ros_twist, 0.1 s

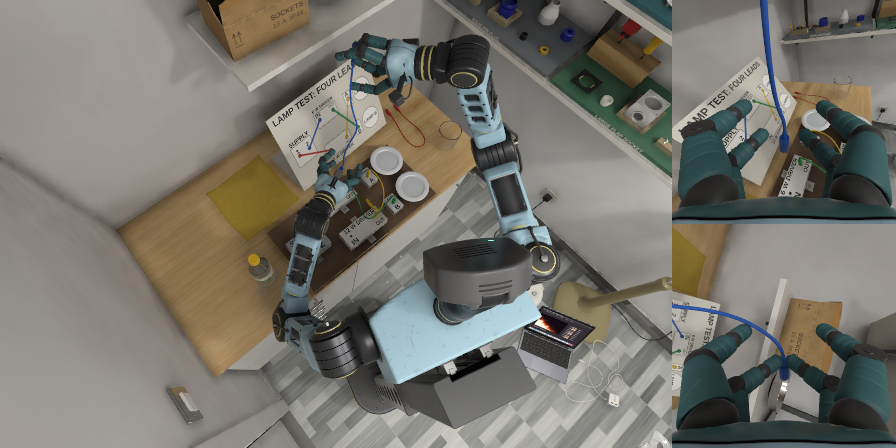R 544 5 655, 62 71 -34, 16 31 94, 66, tips 19 -41 131, 19 41 131, -19 9 127, -19 -9 126. L 512 31 327, 69 -66 -30, -72 -65 -22, 66, tips 19 41 131, 19 -41 131, -19 -26 131, -19 25 131. Base. Camera 35 256 1260, 33 -14 -94, -39 -92 0

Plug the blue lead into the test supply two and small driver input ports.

right_twist: {linear: {x: 0.000, y: 0.000, z: 0.000}, angular: {x: 0.00, y: 0.00, z: 0.00}}
right_gripper: {position: 0.066}
right_thumb: {thumb_x: 0.000, thumb_y: 0.000, thumb_z: 0.000}
right_index: {index_x: 0.000, index_y: 0.000, index_z: 0.000}
right_middle: {middle_x: 0.000, middle_y: 0.000, middle_z: 0.000}
right_ring: {ring_x: 0.000, ring_y: 0.000, ring_z: 0.000}
left_twist: {linear: {x: 0.000, y: 0.000, z: 0.000}, angular: {x: 0.00, y: 0.00, z: 0.00}}
left_gripper: {position: 0.066}
left_thumb: {thumb_x: 0.000, thumb_y: 0.000, thumb_z: 0.000}
left_index: {index_x: 0.000, index_y: 0.000, index_z: 0.000}
left_middle: {middle_x: 0.000, middle_y: 0.000, middle_z: 0.000}
left_ring: {ring_x: 0.000, ring_y: 0.000, ring_z: 0.000}
cmd_vel: {linear: {x: 0.000, y: 0.000}, angular: {z: 0.00}}
